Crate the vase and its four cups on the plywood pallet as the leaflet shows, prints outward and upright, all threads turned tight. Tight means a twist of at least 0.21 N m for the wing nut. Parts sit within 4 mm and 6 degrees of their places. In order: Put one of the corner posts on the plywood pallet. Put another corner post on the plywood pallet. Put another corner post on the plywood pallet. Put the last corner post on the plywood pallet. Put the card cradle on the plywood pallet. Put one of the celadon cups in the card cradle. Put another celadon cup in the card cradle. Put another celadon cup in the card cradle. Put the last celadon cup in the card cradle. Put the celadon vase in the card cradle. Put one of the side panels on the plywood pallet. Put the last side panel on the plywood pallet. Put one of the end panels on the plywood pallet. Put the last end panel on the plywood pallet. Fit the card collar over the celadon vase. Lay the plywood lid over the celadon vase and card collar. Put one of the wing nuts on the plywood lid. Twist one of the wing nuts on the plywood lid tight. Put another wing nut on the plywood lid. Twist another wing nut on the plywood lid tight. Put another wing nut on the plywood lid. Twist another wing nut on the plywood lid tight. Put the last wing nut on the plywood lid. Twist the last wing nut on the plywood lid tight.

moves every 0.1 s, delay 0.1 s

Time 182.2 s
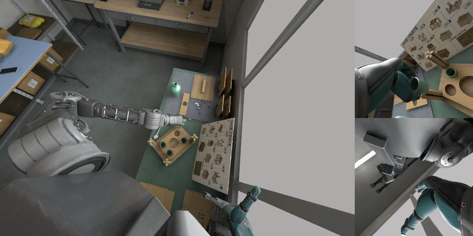C568 R545578221532429562469430436096t515488623i521606624m504606625r487607622e508635124 L498679302502595532400503497036t516476624i524425625m506426625r490457556e386614300 E545569

L500561492500501500500
L500559499
L500552500
L500538500
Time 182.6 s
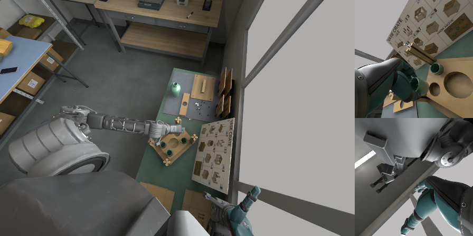C568 R545578221532429562469430436096t515488623i521606624m504606625r487607622e508635124 L498703300502595532400502498036t516476624i524425625m506426625r490457556e389624291 E545569

L500524500
L500511501
L500504500
hold
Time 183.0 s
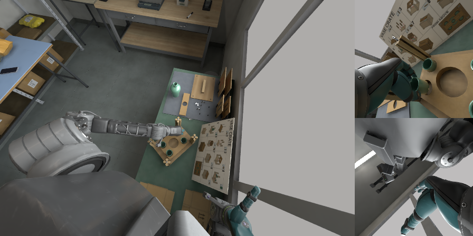C568 R545578220532429562469430436096t515488623i521606624m504606625r487607622e508635124 L498710300502595532400502498036t516476624i524425625m506426625r490457556e391627289 E545569

hold
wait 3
L500500500498500499500
L500501500497500499500
L500503500498500499500
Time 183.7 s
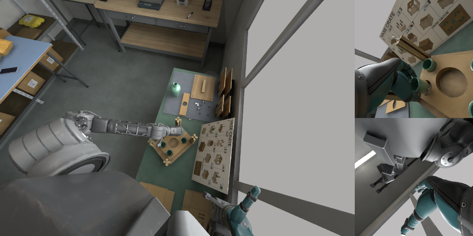C568 R545578221532429562469430436096t515488623i521606624m504606625r487607622e508635124 L498710300502595530400503498036t516476624i524425625m506426625r490457556e391626289 E545569

L500504499
L500509499
L500513500
L500515500
